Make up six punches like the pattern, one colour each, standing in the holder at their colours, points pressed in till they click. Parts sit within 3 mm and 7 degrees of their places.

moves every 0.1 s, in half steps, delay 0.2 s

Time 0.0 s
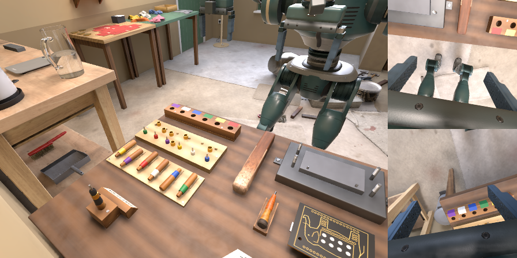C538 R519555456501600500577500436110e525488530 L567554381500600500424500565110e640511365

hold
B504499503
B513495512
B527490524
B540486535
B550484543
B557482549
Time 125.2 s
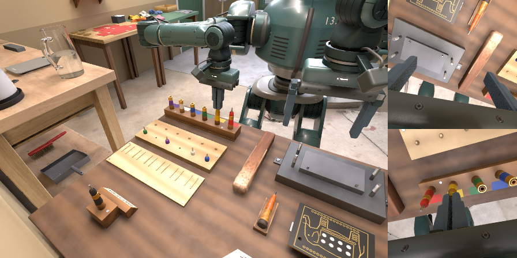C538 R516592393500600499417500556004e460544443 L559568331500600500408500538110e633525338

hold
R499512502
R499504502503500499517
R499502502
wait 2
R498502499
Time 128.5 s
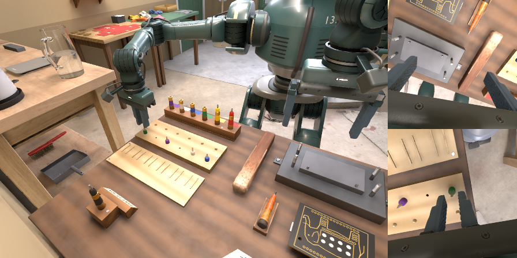C538 R453605389500600500417500556021e459548464 L559568331500600500408500538110e633525338

hold
R500502500
hold
R500500500500500500480
hold
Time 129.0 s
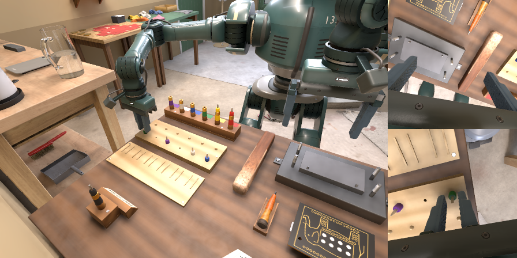C538 R453609389500600500417500556021e459549464 L559568331500600500408500538110e633525338

hold
hold
hold
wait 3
R500486500
R504468501
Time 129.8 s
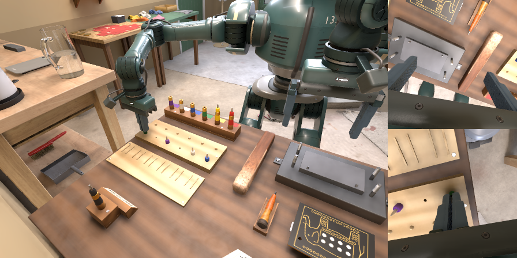C538 R453609389500600500417500556003e459549464 L559568331500600500408500538110e633525338

R522446505
R546436508
R573440515
R595452519
R603460520
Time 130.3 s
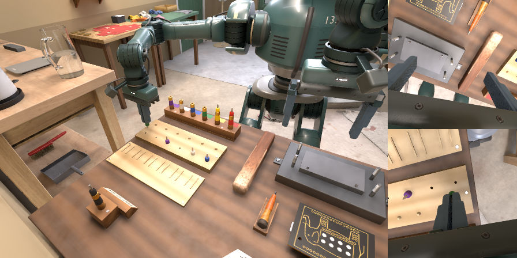C538 R458599390500600500417500556003e459547465 L559568331500600500408500538110e633525338

R603462520e499486496 Le500500500
R603462520
R605462520
R603472520
R595484517
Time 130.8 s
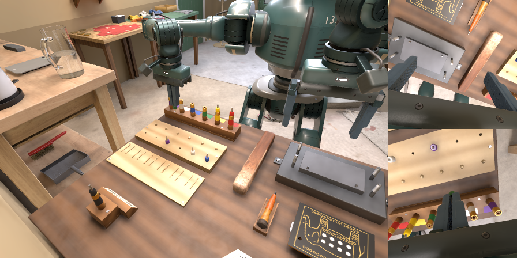C538 R484588395500600500417500556003e459544465 L559568331500600500408500538110e633525338

R572498512
R544510507
R520510504
hold
hold
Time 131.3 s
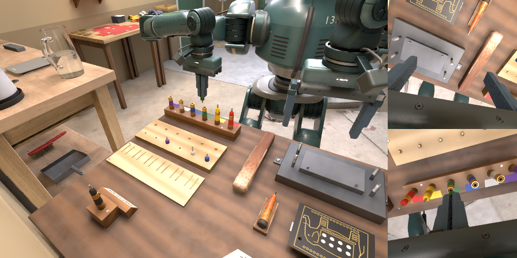C538 R505584399500600500417500556003e459543458 L559568331500600500408500538110e633525338

hold
R500502500
R500506500
R501510498
R501512498
R500512500
